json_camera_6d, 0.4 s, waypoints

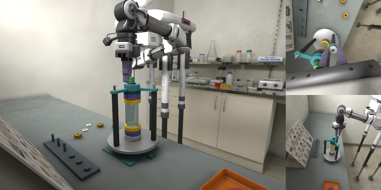R -56 -60 599, 0 98 20, 21 -20 96, 22. Base. Camera 302, 0 -98 -20
{"arm": {"position": [-0.056, -0.060, 0.599], "rotation": [-0.977, -0.047, 0.206, 0.211, -0.196, 0.958], "gripper": 0.022}, "base": [0.000, 0.000, 0.000]}

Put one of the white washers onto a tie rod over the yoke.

{"arm": {"position": [-0.056, -0.051, 0.601], "rotation": [-0.977, -0.046, 0.206, 0.211, -0.197, 0.958], "gripper": 0.014}, "base": [0.000, 0.000, 0.000]}
